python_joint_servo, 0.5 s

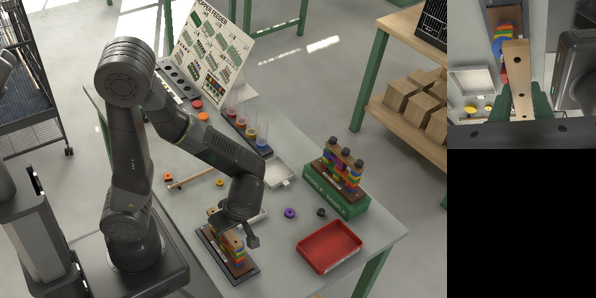R joints 32 14 115 19 63 47, 273 -129 159, -1 34 -94, -100 -3 0, 25. Torso joints 464. Base. Camera -89 -707 1143, 37 60 -71, 86 -51 1
arm.servo_j([0.550, 0.252, 2.011, 0.325, 1.100, 0.815])
arm.gripper.move(0.025)
torso.move(0.464)
base.move(0.000, 0.000, 0.000)

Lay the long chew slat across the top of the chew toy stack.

arm.servo_j([0.466, 0.278, 2.005, 0.351, 1.059, 0.875])
arm.gripper.move(0.001)
